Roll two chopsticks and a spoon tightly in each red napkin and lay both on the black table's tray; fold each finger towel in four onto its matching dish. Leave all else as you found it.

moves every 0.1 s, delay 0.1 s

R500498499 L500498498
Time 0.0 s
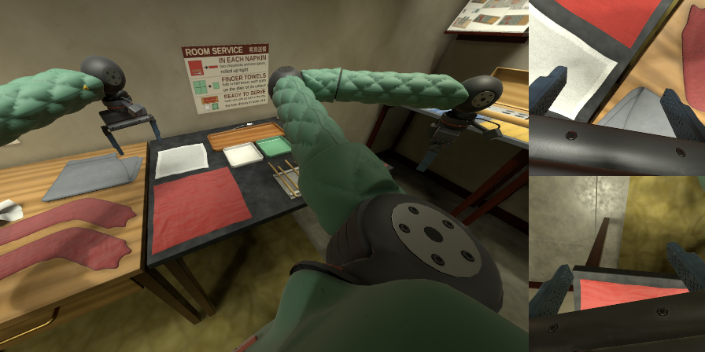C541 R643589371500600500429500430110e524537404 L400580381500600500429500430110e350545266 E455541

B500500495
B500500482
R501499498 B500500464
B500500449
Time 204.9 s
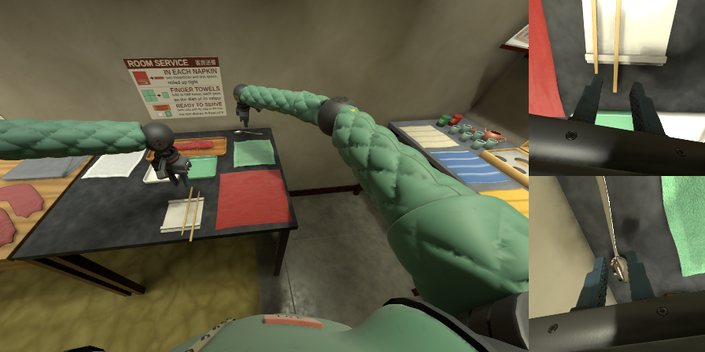C546 R480636488501594534499534406023e564565374 L427630360500600501400500505033e331536291 E493546

R496525510 L503530479500491500500
R499519505 L503522485500493500500
R499512502 L503516488500495500500
R501505500 L502507494500498500500
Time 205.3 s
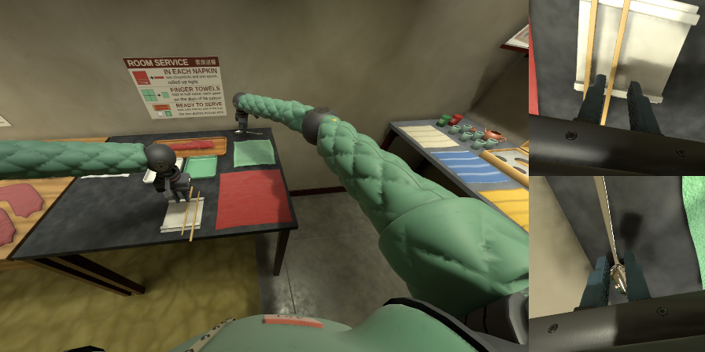C546 R477648492500594534499534406018e553572372 L428642351500600500400500491027e330542289 E493546

R501501498500500500497 L502502497500500500497
R502499498500500500497 L501499500500500500500
hold
R501499498500500500497 L501500500
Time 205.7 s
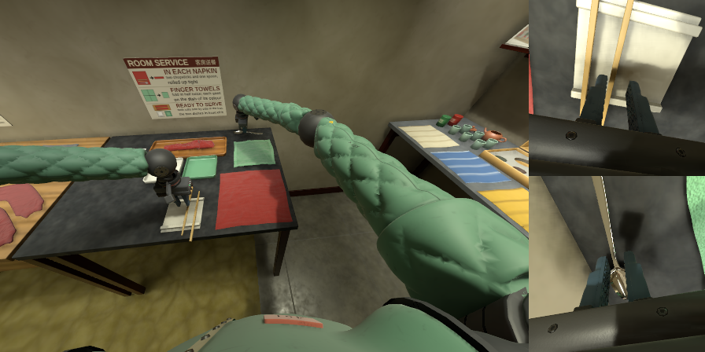C546 R477649493500594534499534406018e551573372 L428644350500600500401500489024e329543289 E493546

hold
hold
hold
hold
hold
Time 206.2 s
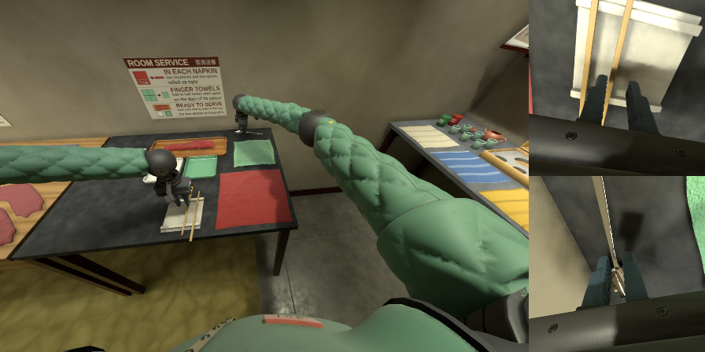C546 R477649493500594534499534406015e551573372 L428644350500600500401500489024e329543289 E493546

L502500499
L503501500
hold
hold
hold
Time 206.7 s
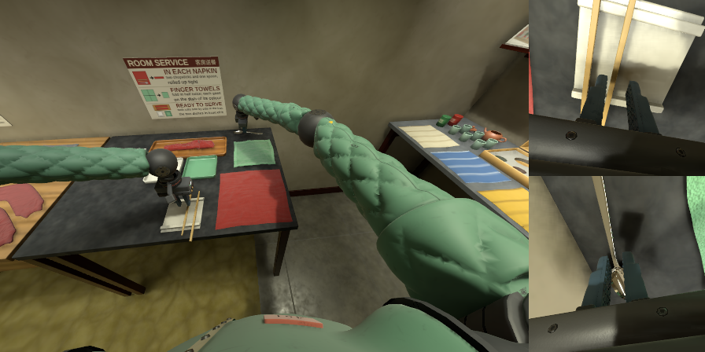C546 R477649493500594534499534406015e551573372 L428645350500600500401500489024e330544290 E493546

R502499498
R502501499 L502502499
R502502500 L502504499
R501503500 L502506499
R502503500 L502506499
R502503499 L502506499
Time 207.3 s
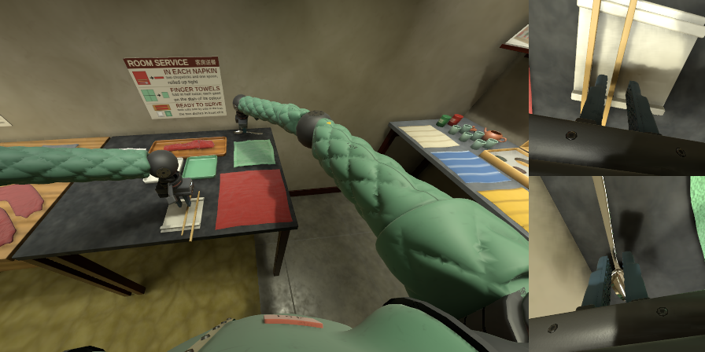C546 R477650493500594534499534406015e549574371 L428646350500600500401500489024e330544290 E493546

R502502499 L502505499
R501502499 L502505499e499501499
R501502499 L501505499e500503499
R502503499 L501506499e499505498
